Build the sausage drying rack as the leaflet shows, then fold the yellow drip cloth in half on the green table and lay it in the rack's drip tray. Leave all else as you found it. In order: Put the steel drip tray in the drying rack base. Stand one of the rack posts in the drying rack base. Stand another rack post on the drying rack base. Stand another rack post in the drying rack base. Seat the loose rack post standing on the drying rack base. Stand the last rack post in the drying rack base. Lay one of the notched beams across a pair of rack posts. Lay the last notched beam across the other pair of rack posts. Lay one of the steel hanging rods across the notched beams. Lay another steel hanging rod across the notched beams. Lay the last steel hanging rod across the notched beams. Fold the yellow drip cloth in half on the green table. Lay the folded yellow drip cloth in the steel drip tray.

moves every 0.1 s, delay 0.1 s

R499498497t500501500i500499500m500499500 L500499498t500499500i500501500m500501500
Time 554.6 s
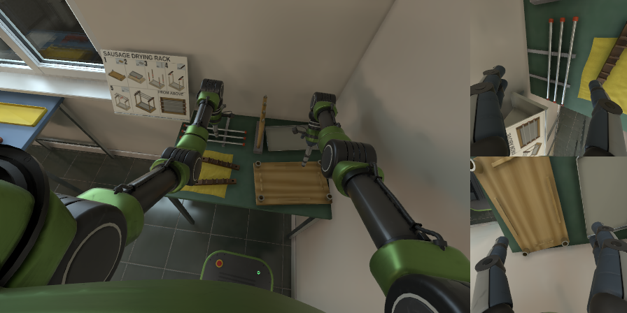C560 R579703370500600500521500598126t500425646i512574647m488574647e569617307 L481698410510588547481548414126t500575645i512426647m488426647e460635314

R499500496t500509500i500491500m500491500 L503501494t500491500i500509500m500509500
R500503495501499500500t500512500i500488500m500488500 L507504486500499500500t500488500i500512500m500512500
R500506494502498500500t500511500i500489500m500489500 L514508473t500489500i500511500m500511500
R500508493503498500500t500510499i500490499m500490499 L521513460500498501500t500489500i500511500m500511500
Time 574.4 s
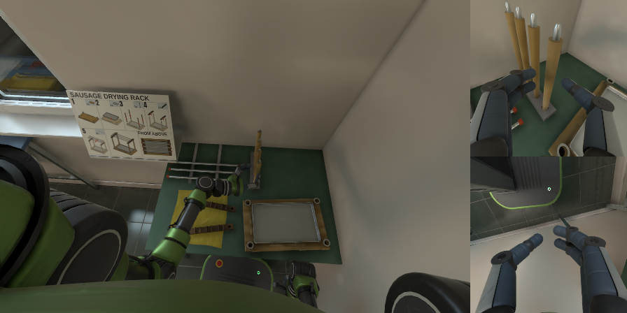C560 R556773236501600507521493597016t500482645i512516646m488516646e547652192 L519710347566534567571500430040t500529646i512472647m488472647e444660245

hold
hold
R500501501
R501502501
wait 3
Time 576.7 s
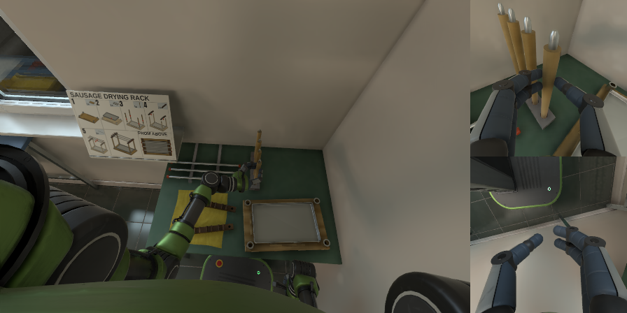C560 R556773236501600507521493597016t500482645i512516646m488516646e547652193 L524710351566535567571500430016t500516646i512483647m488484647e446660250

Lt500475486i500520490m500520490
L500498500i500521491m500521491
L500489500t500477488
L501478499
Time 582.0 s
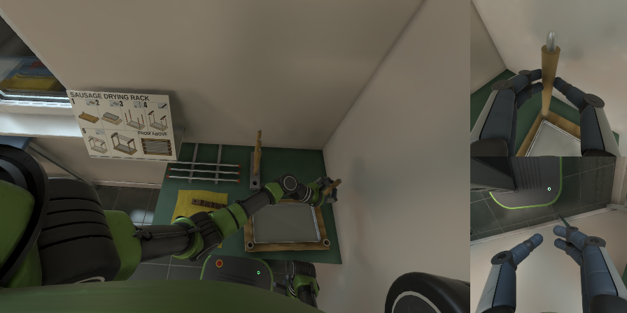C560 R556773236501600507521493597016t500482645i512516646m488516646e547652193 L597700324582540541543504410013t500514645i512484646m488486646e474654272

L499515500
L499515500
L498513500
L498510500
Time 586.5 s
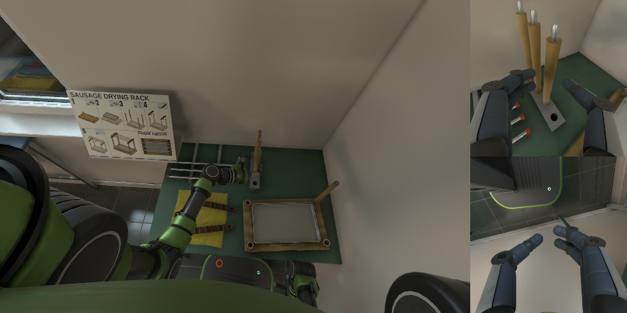C560 R556773236501600507521493597016t500482645i512516646m488516646e547652193 L521709359558542570577500436040t500529645i512472647m488473646e447660254

L512500513t500496500m500504500
L512500513499500500500t500493498i500506499m500505499
L509499509t500498500i500501500m500502500
L505500504
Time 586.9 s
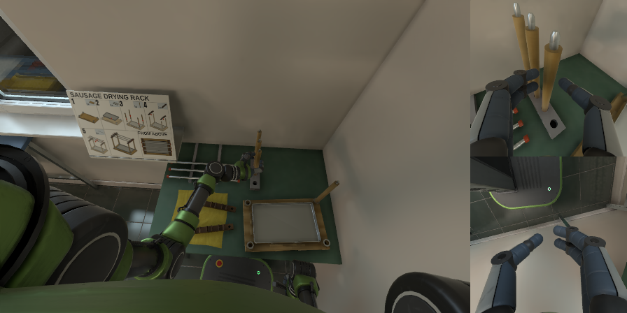C560 R556773236501600507521493597016t500482645i512516646m488516646e547652193 L525710363558542570577500436029t500523645i512478647m488477646e449660258

hold
Lt500496500i500504500m500504500
Lt500494500i500505500m500505500
Li500505500m500505500
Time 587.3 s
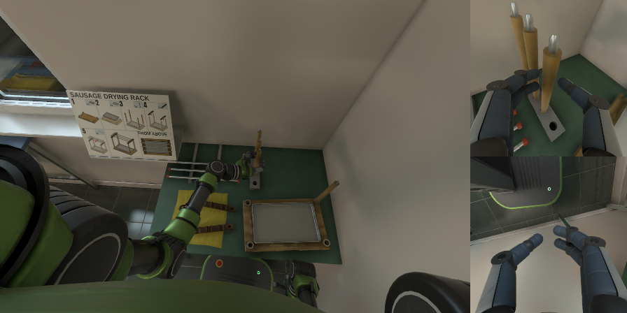C560 R556773236501600507521493597016t500482645i512516646m488516646e547652193 L526709364558543570577500436026t500522646i512479647m488479647e450660260

Lt500495500i500505500m500505500
Lt500495500i500505500m500505500
Lt500495500i500505500m500506500
Lt500495498i500504499m500504499
Lt500485493i500511495m500511495
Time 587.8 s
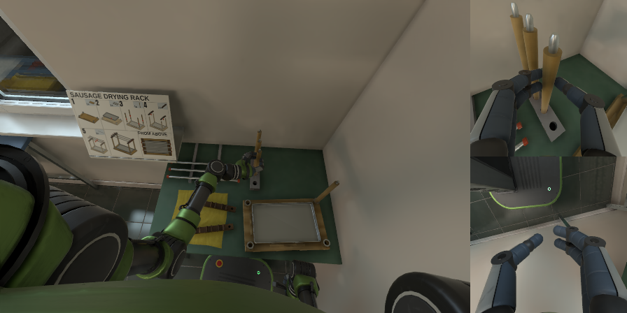C560 R556773236501600507521493597016t500482645i512516646m488516646e547652193 L526709364558543570577500436016t500517646i512484647m488484647e450660260

Lt500476487i500518491m500518491
Lt500475486i500520490m500520490
L500497500i500521491m500521491
L500489500t500477488
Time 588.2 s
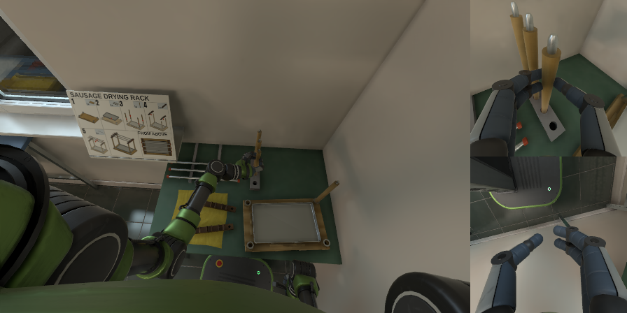C560 R556773236501600507521493597016t500482645i512516646m488516646e547652193 L526710364558543570577500436013t500514644i512484646m488485646e450660260

L500478498
L505467492500502500500
L513462483500504500500
L525468470501508500500
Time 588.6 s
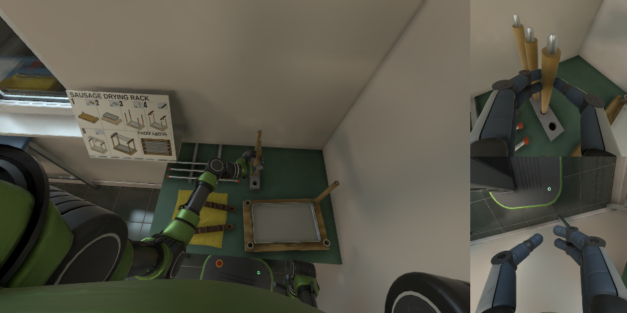C560 R556773236501600507521493597016t500482645i512516646m488516646e547652193 L526704363558543569577500436013t500514644i512484646m488485646e449660258

L536480457501511500500
L543490449501513500500
L546495446500515500500
L546496445500515500500
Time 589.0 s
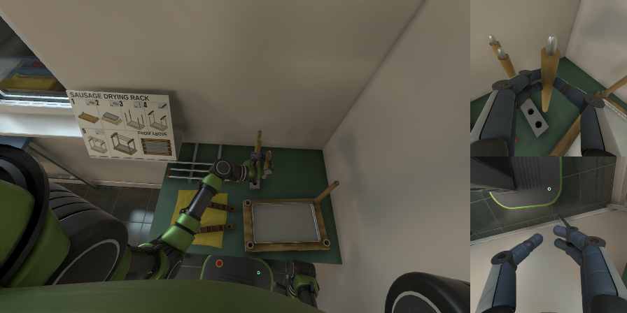C560 R556773236501600507521493597016t500482645i512516646m488516646e547652193 L536696352564543564570501429013t500514644i512484646m488485646e447660254

L546496445500515500500
L546497445500515500500
L546496445500515501500
L546496445500515501500
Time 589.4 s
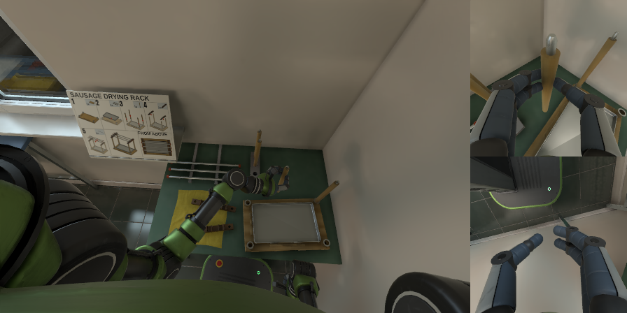C560 R556773236501600507521493597016t500482645i512516646m488516646e547652193 L551695334573543552558501418013t500514644i512484646m488485646e446660252

L546496445500515501500
L546496445500515500500
L546496446500516500500
L546496446500516500500
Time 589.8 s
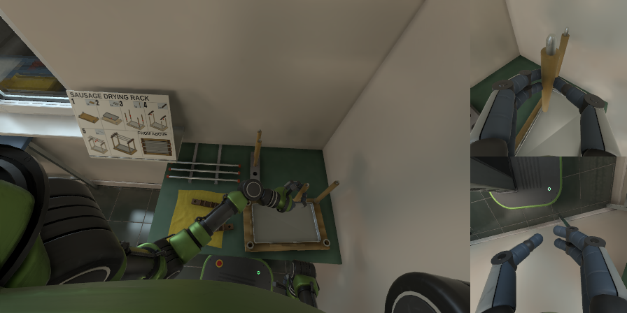C560 R556773236501600507521493597016t500482645i512516646m488516646e547652193 L566694316580544540544502410013t500514644i512484646m488485646e448660254

L546496446500515500500
L546496445500515500500
L546496446500515501500
L544498447500515501500
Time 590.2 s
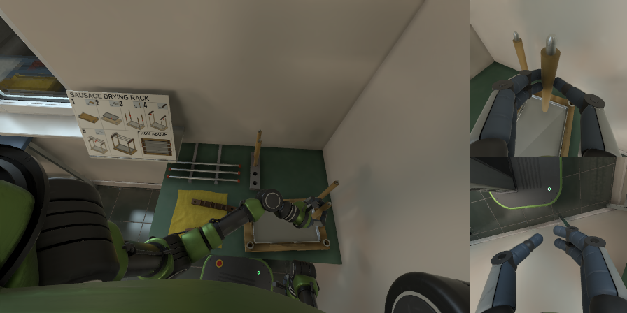C560 R556773236501600507521493597016t500482645i512516646m488516646e547652193 L582693297586544526528502404013t500514644i512484646m488485646e454660258

L540499452500513501500t500477489i500522490m500521491
L530504463500510500500
L520507475499507500500
L510508487
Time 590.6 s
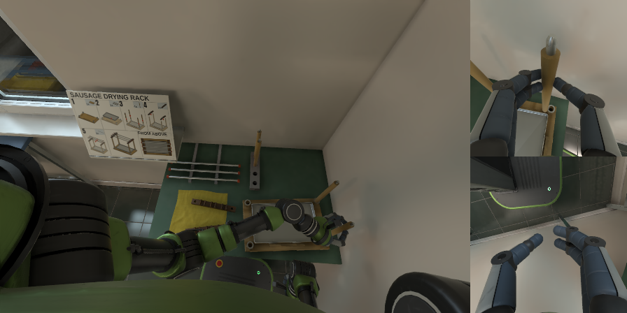C560 R556773236501600507521493597016t500482645i512516646m488516646e547652193 L595693281588545513513503401013t500514644i512484646m488485646e463658260

L504506493
L501503497500501500500
hold
hold
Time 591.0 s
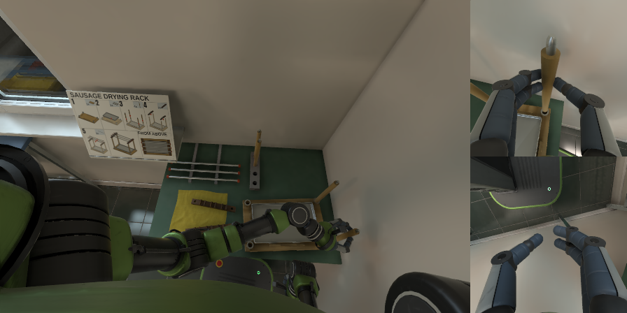C560 R556773236501600507521493597016t500482645i512516646m488516646e547652193 L598696278589545510510502401013t500514644i512484646m488485646e466658261

L499499500
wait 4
L498499500
hold
hold
hold
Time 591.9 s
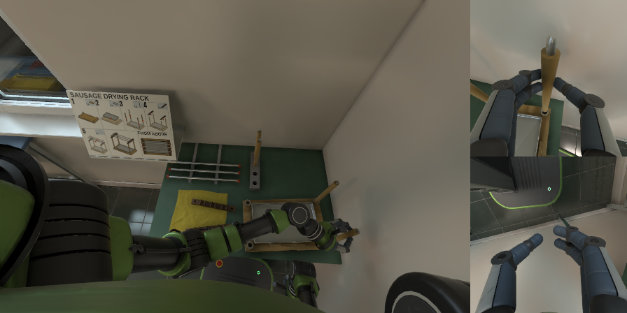C560 R556773236501600507521493597016t500482645i512516646m488516646e547652193 L598695278589545510510502400013t500514644i512484646m488485646e466658261

L498501500500500501500
L498502500500500502500
L498504500
L499504499
L499506499
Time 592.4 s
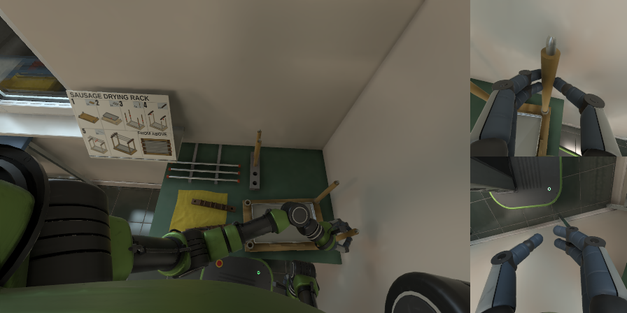C560 R556773236501600507521493597016t500482645i512516646m488516646e547652193 L598696278588547510510502400013t500514644i512484646m488485646e466658261

L499506499
L498509500t500478490
L498509500
L497509499
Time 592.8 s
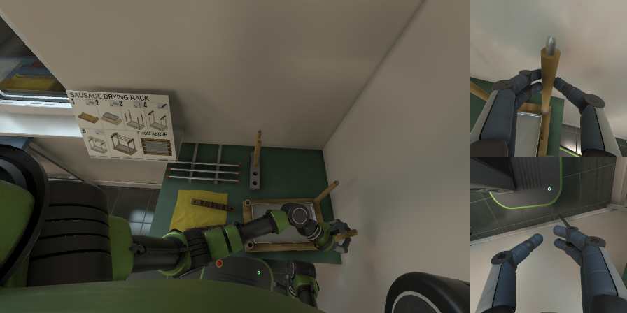C560 R556773236501600507521493597016t500482645i512516646m488516646e547652193 L598698278588547510510502400013t500514644i512484646m488485646e467658261

L498507499
L498506499500500501500
hold
hold
hold
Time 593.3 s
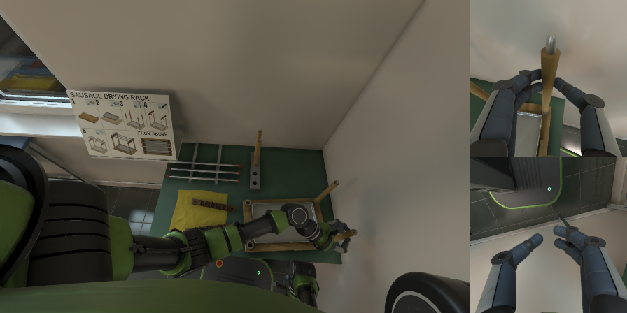C560 R556773237501600507521493597016t500482645i512516646m488516646e547652193 L598699278588546510510503401013t500515644i512485646m488485646e467658261

L498512499
L499519499
L499526499
L499527500
L500518500t500483491i500515494m500511495
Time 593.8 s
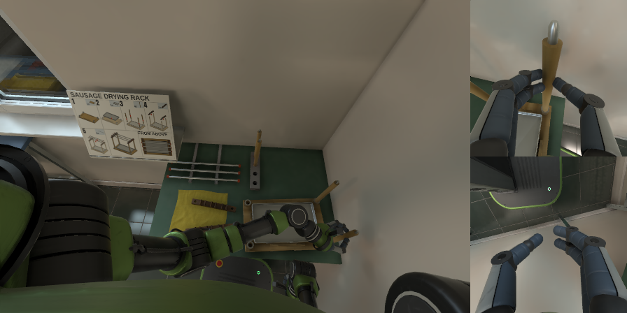C560 R556773237501600507521493597016t500482645i512516646m488516646e547652193 L598703278588547510510502401000t500507642i512491644m488494643e468658261

Lt500487493m500509496
Lt500508506i500494505m500494505
Lt500507506i500496505m500496505
Lt500504505i500498504m500498504
